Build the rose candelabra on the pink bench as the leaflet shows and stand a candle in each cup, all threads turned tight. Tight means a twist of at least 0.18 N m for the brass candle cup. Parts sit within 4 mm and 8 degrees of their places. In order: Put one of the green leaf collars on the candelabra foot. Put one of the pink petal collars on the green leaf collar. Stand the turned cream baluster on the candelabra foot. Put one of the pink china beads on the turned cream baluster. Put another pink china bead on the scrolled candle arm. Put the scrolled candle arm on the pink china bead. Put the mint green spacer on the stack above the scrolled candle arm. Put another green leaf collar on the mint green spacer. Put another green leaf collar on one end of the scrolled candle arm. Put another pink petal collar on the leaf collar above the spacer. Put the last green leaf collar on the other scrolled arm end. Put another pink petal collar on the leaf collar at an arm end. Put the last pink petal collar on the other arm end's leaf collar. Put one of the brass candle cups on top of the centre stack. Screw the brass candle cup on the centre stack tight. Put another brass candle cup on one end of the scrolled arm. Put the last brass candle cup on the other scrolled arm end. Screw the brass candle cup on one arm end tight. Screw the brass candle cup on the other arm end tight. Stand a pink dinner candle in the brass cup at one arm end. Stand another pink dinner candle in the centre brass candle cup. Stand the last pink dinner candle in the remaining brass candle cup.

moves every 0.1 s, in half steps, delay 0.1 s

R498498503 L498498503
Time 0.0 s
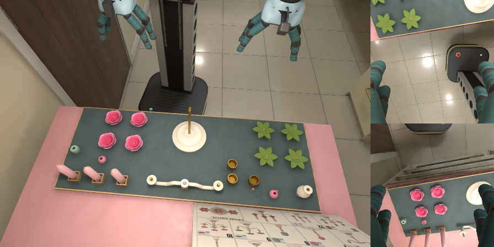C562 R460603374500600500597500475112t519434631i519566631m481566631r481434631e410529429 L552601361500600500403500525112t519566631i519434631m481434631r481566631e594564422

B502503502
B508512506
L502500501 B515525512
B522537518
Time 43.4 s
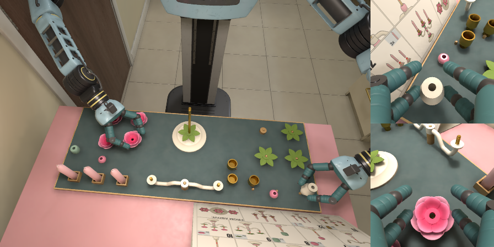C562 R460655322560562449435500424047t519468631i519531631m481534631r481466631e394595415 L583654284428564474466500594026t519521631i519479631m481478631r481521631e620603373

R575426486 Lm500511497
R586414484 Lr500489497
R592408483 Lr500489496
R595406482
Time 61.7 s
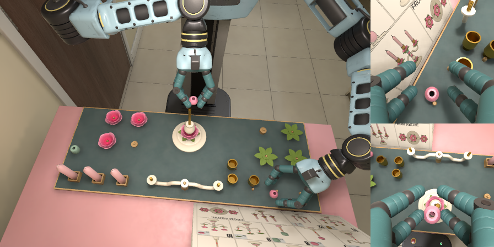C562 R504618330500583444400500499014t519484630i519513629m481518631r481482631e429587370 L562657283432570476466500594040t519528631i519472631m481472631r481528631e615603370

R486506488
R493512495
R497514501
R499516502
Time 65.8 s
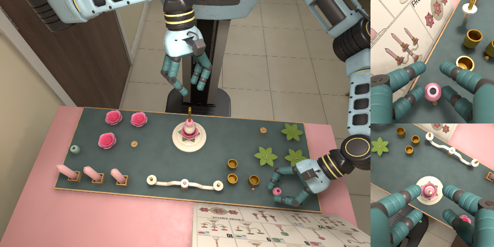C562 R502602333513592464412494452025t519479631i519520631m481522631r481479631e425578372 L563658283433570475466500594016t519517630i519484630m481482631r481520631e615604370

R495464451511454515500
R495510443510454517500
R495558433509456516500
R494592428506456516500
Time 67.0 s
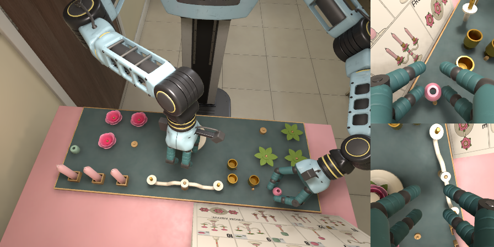C562 R500639298503599485474486404027t519478631i519522631m481522631r481478631e448587365 L563658283433570475466500594016t519517630i519484630m481482631r481520631e616604370

R493590447495468514500
R494568462495476511500
R495540479
R496520492495492504500
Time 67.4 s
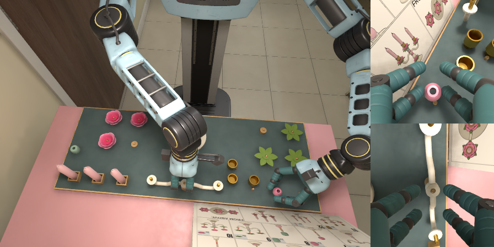C562 R499652290499599484490484402027t519478631i519522631m481522631r481478631e459591364 L563658283433570475466500594016t519517630i519484630m481482631r481520631e616604370

hold
R498500503
hold
hold
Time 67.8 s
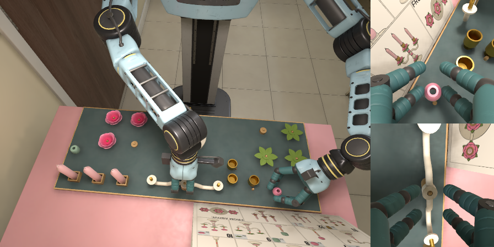C562 R499653290498599483492483402027t519478631i519522631m481522631r481478631e459592364 L563658283433570475466500594016t519517630i519484630m481482631r481520631e616604370

R501512503
R499526502
R501536503
R499534502
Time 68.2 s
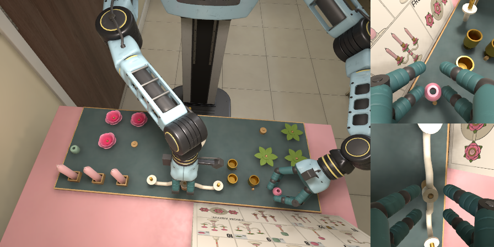C562 R499656289498599483492483402027t519478631i519522631m481522631r481478631e460593364 L563658283433570475466500594016t519517630i519484630m481482631r481520631e616604370

R499530504
R498524503
hold
hold
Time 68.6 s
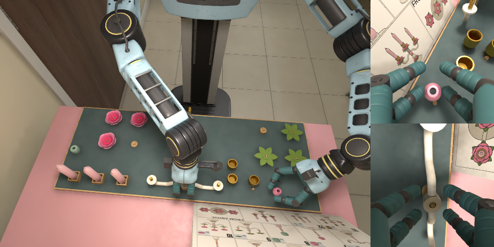C562 R499661289498599483492483402027t519478631i519522631m481522631r481478631e462595365 L563658283433570475466500594016t519517630i519484630m481482631r481520631e616604370

hold
Rt500505500i500495500m500494500r500506500
hold
Ri500495500m500494500r500506500
Rt500505500i500495500m500494500r500506500
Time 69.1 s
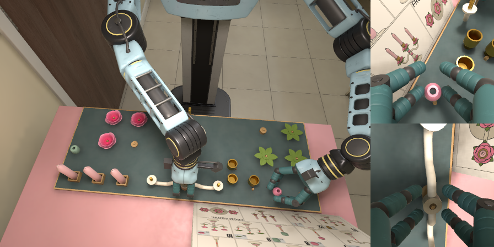C562 R499661289498598483492483402020t519482631i519518631m481518631r481482632e462595365 L563658283433570475466500594016t519517630i519484630m481482631r481520631e616604370

Rt500505500i500495500m500494500r500506500
Ri500495500m500494500r500506500
Rt500505500i500495500m500494500r500506500
Rt500505500i500495500m500499499r500501499
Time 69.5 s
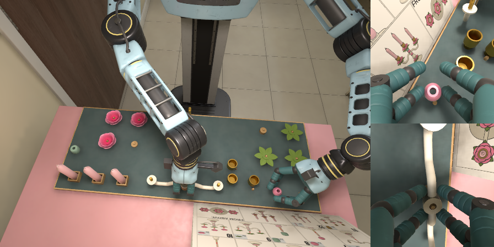C562 R499661289498598483492483402009t519487631i519513631m481512632r481488632e462595365 L563658283433570475466500594016t519517630i519484630m481482631r481520631e616604370

Rt500501500i500498500m500497499r500503499
Rt500503498i500493497m500492496r500509496
Rm500491497
R498492503m500492497r500508497
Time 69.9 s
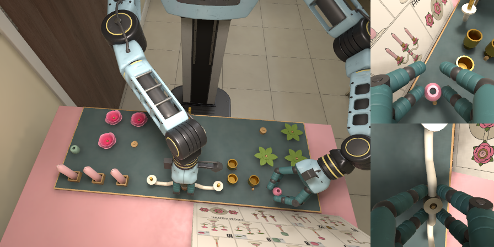C562 R499661289498598483492483402008t519488631i519512632m481512631r481488632e462595365 L563658283433570475466500594016t519517630i519484630m481482631r481520631e616604370

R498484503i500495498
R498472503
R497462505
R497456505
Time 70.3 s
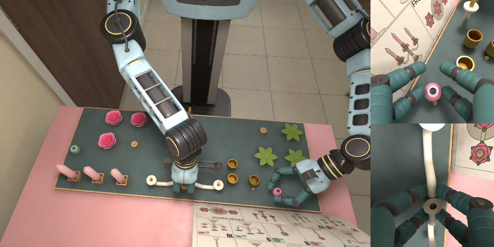C562 R499658289498598483492483402007t519488631i519511631m481512631r481488632e461594365 L563658283432570475466500594016t519517630i519484630m481482631r481520631e616604370

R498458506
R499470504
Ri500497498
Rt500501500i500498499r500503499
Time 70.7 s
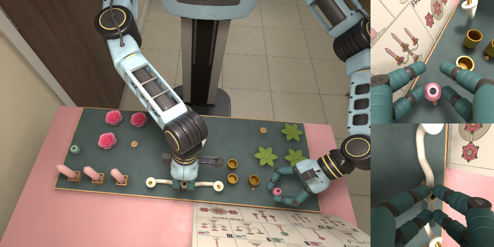C562 R499652289498598483492482402000t519491630i519507630m481507630r481493630e459591364 L563658283432570475466500594016t519517630i519484630m481482631r481520631e616604370

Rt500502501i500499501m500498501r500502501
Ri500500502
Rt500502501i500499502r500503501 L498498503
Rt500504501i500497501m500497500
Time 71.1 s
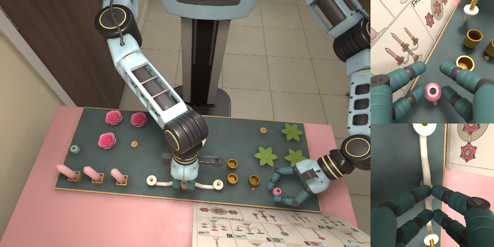C562 R499652289498598483492483402000t519492631i519507631m481507631r481493631e460591364 L563658283432570475466500594016t519517630i519484630m481482631r481520631e616604370

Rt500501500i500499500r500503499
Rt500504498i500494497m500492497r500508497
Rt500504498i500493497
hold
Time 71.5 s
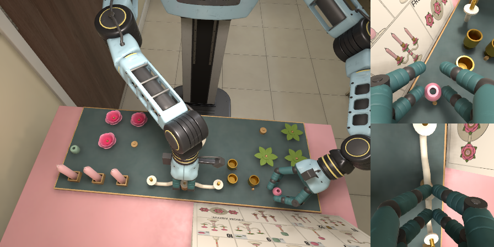C562 R499652289498598483492483402000t519493631i519506631m481506632r481494632e460591364 L563658283433570475466500594016t519517630i519484630m481482631r481520631e616604370

hold
hold
R497502505500498500500t500503499i500495498m500494497r500506497
R495504507500494500500t500497499i500502499m500501498r500499498
Rt500489500i500512500m500511499r500488499
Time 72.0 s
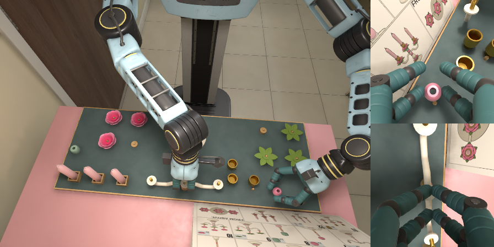C562 R499653289498599483493483402000t519493631i519506631m481507631r481494631e459591364 L563658283432570475466500594016t519517630i519484630m481482631r481520631e616604370

Rt500485500i500516500m500516500r500483500
hold
R499498504i500509500r500491500
hold
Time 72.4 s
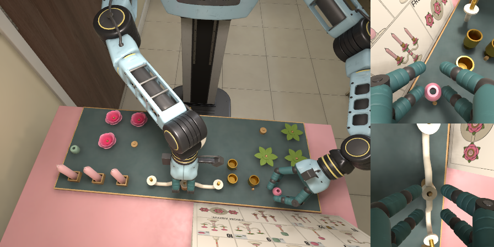C562 R499653290499599483494483402026t519478631i519521631m481521631r481479631e459592364 L563658283433570475466500594016t519517630i519484630m481482631r481520631e616604370

Ri500501500m500501500r500499500
R498510503
R498530503
R498544503
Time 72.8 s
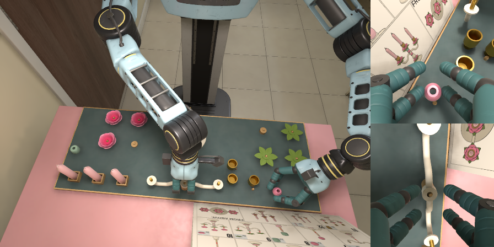C562 R499656290499599483494483402028t519478631i519522631m481522631r481477631e459592364 L563658283433570475466500594016t519517630i519484630m481482631r481520631e616604370

R498542503
R499532504
R498516503498500499500
hold
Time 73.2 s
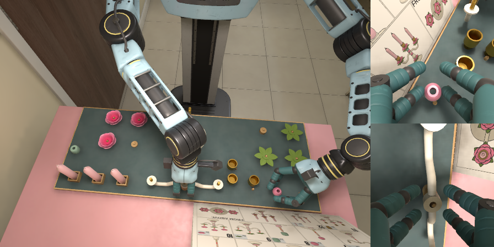C562 R499661290499599483494483402028t519478631i519522631m481522631r481477631e461595365 L563658283433570475466500594016t519517630i519484630m481482631r481520631e616604370

hold
Rt500505500i500495500m500494500r500506500
hold
Rt500505500i500495500r500506500
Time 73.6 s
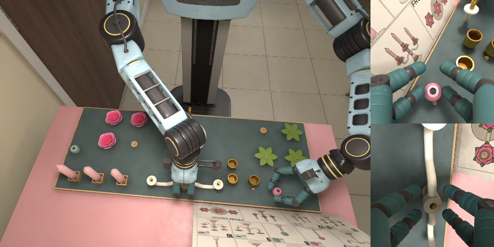C562 R499661289499598483494483402022t519481631i519519631m481519631r481481631e461595365 L563658283433570475466500594016t519517630i519484630m481482631r481520631e616604370

Rt500505500i500495500m500494500r500506500
Rt500505500i500495500m500494500r500506500
Rt500505500i500495500m500494500r500506500
Rt500505500i500495500m500494500r500506500
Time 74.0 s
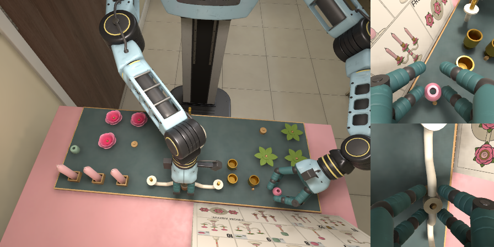C562 R499661289499598483494483402011t519487631i519514631m481513631r481487631e461595365 L563658283433570475466500594016t519517630i519484630m481482631r481520631e616604370

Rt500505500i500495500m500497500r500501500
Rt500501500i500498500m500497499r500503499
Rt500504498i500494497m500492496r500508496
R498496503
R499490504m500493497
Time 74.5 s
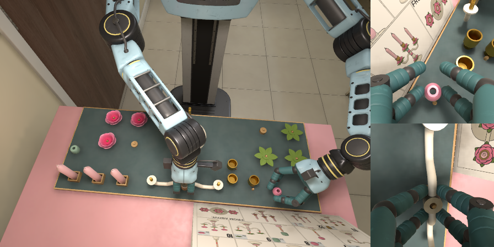C562 R499661289499598483494483402007t519488631i519512631m481511631r481488631e461595365 L563658283433570475466500594016t519517630i519484630m481482631r481520631e616604370

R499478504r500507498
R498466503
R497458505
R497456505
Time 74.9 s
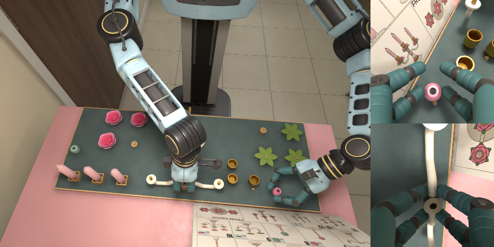C562 R499657289499598482494482402007t519489631i519512631m481511631r481488632e459593364 L563658283432570475466500594016t519517630i519484630m481482631r481520631e616604370

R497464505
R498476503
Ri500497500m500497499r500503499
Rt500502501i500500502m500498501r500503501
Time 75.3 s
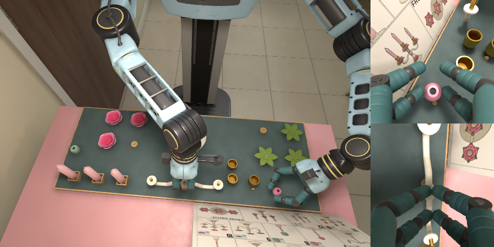C562 R499652290499598482494482402000t519492630i519507629m481507630r481493630e458591364 L563658283433570475466500594016t519517630i519484630m481482631r481520631e616604370

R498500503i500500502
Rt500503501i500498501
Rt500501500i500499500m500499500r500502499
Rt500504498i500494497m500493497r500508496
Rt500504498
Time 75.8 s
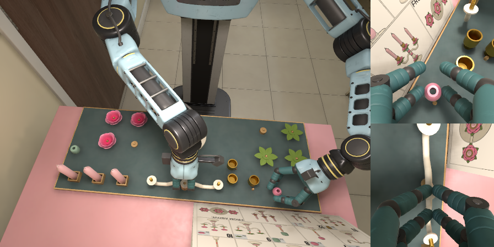C562 R499652289499598483494483402000t519494631i519507631m481507631r481494631e458591364 L563658283433570475466500594016t519517630i519484630m481482631r481520631e616604370

Ri500495498r500507497
Rt500503499m500494498
R498500503t500499500i500499500m500498499r500502499
R498502503t500492501i500507501m500507500r500493500
R498504503t500486500i500514500m500514500r500485500
Rt500486500i500515500m500514500r500485500
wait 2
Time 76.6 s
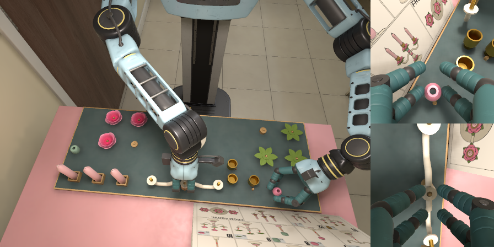C562 R499653289499598483494483402022t519480631i519519631m481519631r481482631e459592364 L563658283433570475466500594016t519517630i519484630m481482631r481520631e616604370

Ri500502500
hold
R498506503500502500500
R498524503
R498540503
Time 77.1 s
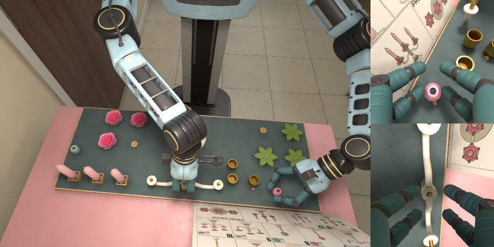C562 R499654289499598483494483402028t519478631i519522631m481522631r481478631e459592364 L563658283433570475466500594016t519517630i519484630m481482631r481520631e616604370

R498544503
R499534504
R499520504
hold
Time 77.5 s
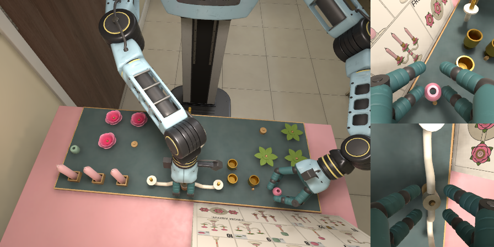C562 R499660289499599483493483402028t519478631i519522631m481522631r481478631e461595365 L563658283433570475466500594016t519517630i519484630m481482631r481520631e616604370

hold
Rt500505500i500495500m500495500r500505500
hold
Rt500505500m500495500r500505500
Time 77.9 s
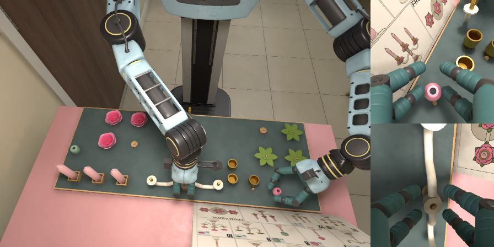C562 R499661289499598483493483402024t519480631i519520631m481520631r481480631e461595365 L563658283433570475466500594016t519517630i519484630m481482631r481520631e616604370

Rt500505500i500495500m500495500r500505500
Rt500505500i500496500m500495500r500505500
Rt500505500i500496500m500495500r500505500
Rt500505500i500496500m500495500r500505500
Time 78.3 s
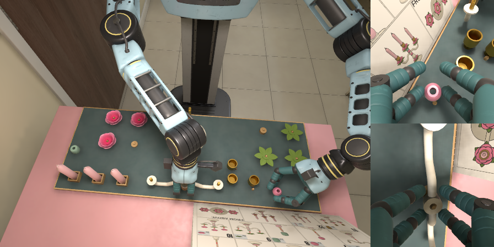C562 R499661289499598483493483402012t519487631i519514631m481514631r481486631e461595365 L563658283433570475466500594016t519517630i519484630m481482631r481520631e616604370

Rt500505500i500496500m500495500r500505500
Rt500499500i500495500m500499500r500501500
Rt500503499i500496499m500495498r500505498
R498496503t500504498i500494497m500493497r500507497
